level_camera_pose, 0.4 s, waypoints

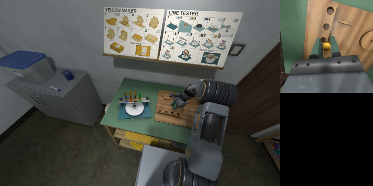R 275 668 454, -43 90 -9, -19 0 98, 25. Base. Camera 773, 0 74 67, 100 0 0
R569667363457590491481500598025 B500500500

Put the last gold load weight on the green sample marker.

R536652373457590494487500599022
